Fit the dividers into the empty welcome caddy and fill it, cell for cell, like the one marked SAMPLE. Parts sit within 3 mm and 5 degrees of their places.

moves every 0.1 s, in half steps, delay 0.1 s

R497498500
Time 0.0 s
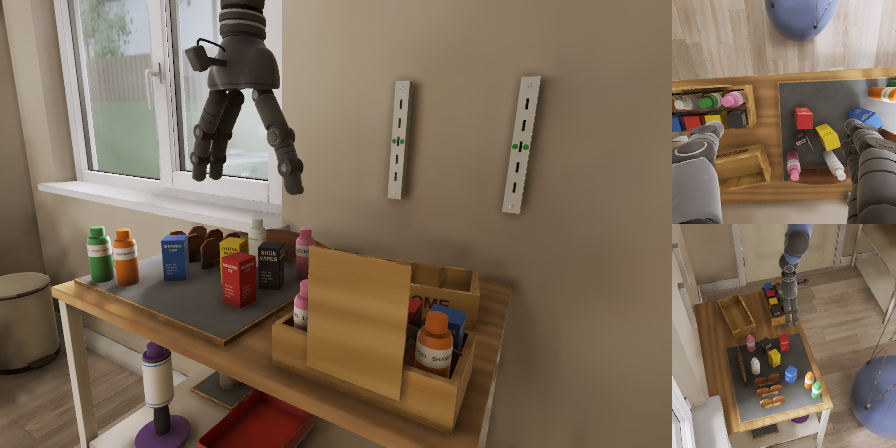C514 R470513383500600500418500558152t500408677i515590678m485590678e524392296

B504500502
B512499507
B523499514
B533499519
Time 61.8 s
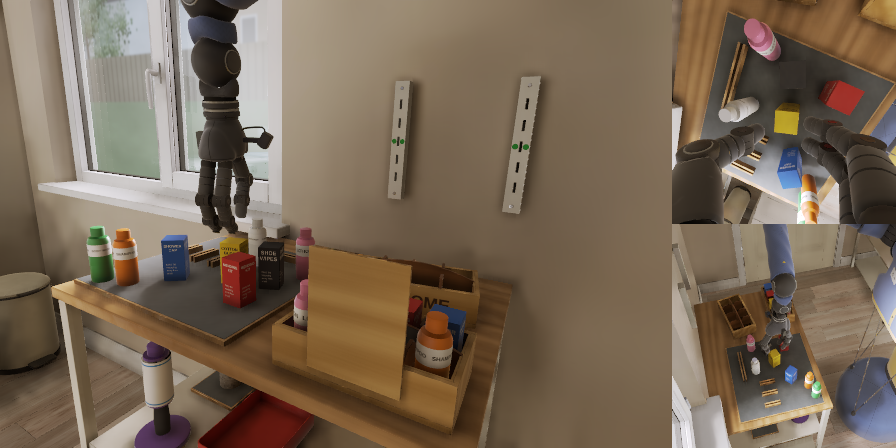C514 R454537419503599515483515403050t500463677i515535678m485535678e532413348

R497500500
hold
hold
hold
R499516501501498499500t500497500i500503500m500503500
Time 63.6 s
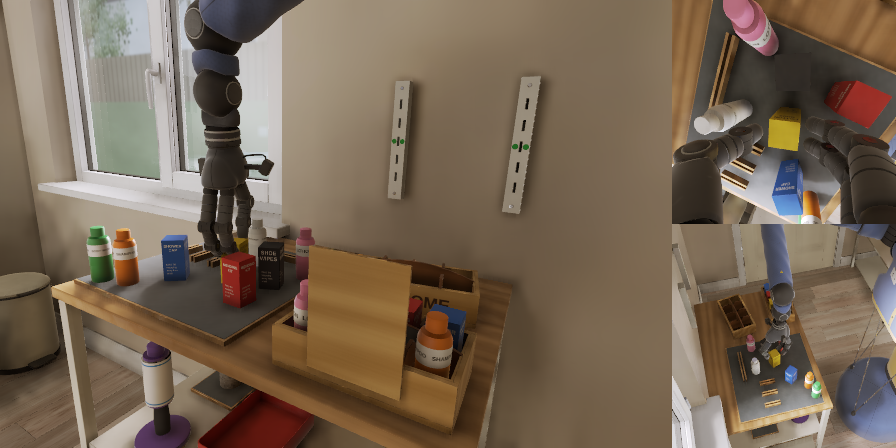C514 R454548420503599516484516403053t500462677i515537678m485537678e532420350

Rt500505500i500494500m500494500
Rt500505500i500494500m500494500
Rt500505500i500494500m500494500
Rt500501500i500499500m500499500
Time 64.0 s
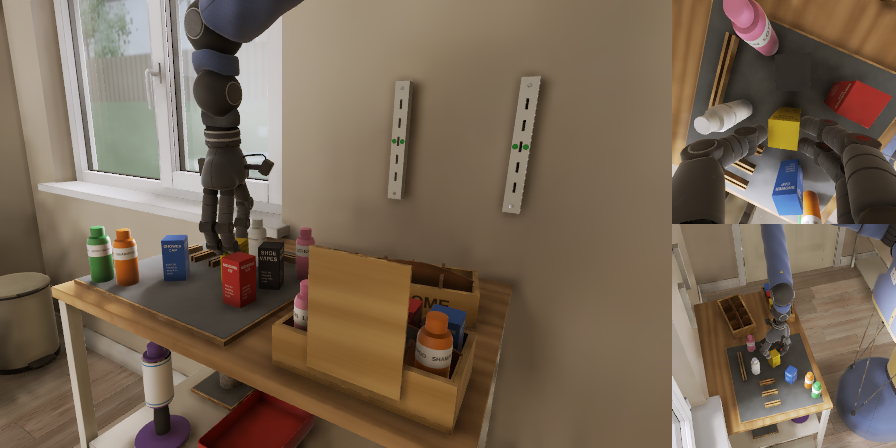C514 R454548420503599516484516403038t500468677i515528679m485529679e532420350

R497498500t500504499i500497499m500497499
Rt500506498i500495498m500495498
hold
R497486500t500507498i500494498
R496464498i500495499m500495499
R496440498
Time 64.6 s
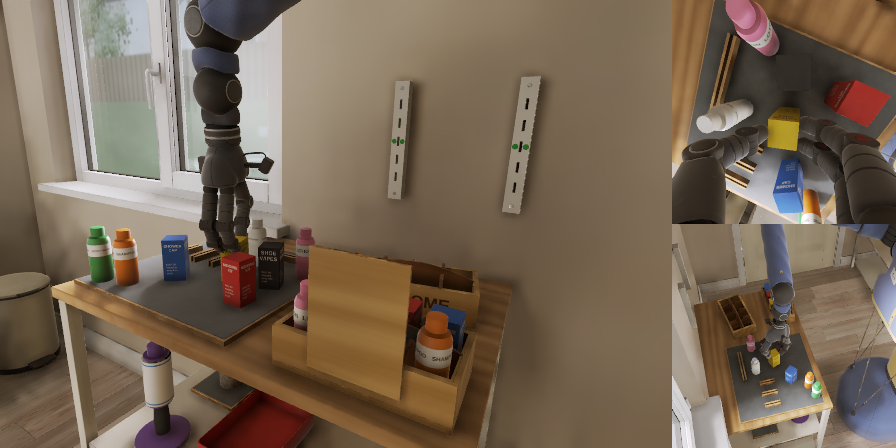C514 R454545420503599516484516403036t500469676i515528678m485528678e532418350

R499418499501502499500
R509408497e506446469
R523408495500502500500e514446456
R548424490499504501500e525458443
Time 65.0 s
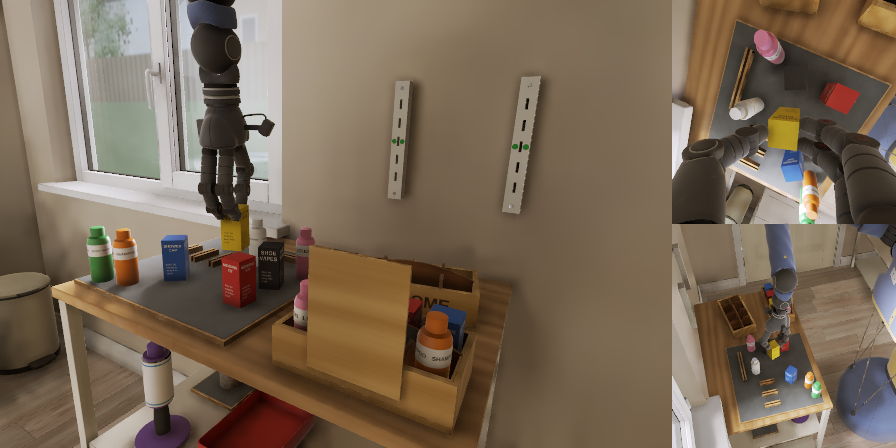C514 R457527419503599517483517403036t500469676i515528678m485528678e533406343

R573448483
R588472479500504500500
R595486478499506499500
R595492478499506499500
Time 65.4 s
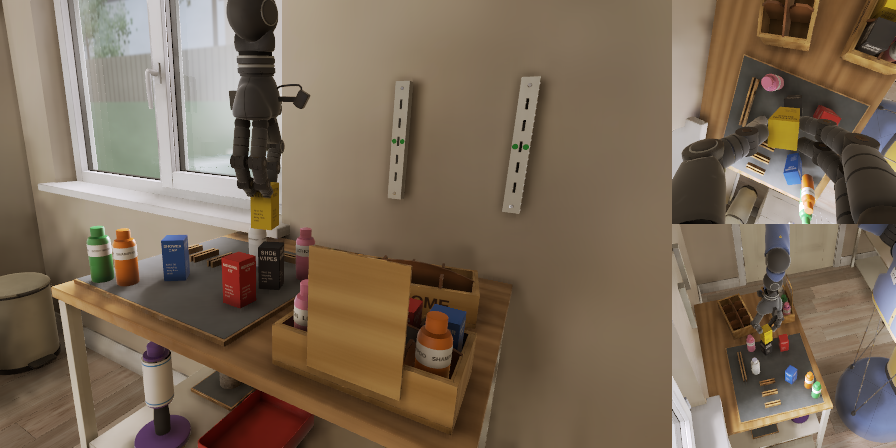C514 R473520416503599516480517403036t500469676i515528678m485528678e540403330

R594496479499504499500e543508426
R592498478500504500500e537510429
R594496477500506500500e534516431
R597496477499506499500e533516433
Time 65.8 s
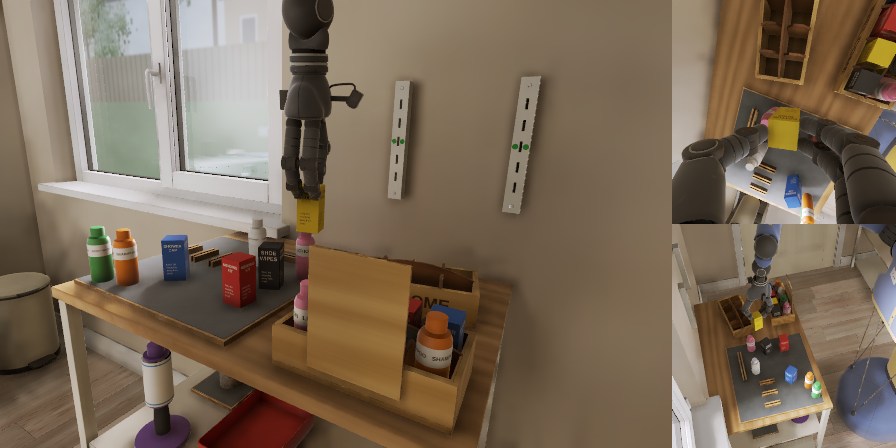C514 R497519410503599516476516404036t500469676i515528678m485528678e551406310

R598496478500506497500e530516433
R595496478e525516437
R595498478499504499500e524516438
R597498480500506500500e521516441
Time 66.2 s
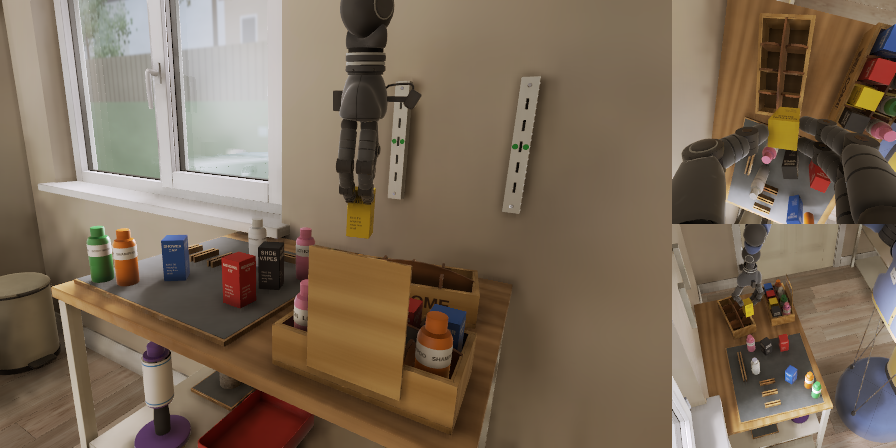C514 R516519406504599515473516405036t500469676i515528678m485528678e555408299

R595498478e517516448
R585506479500504497500
R568520485
R545530490
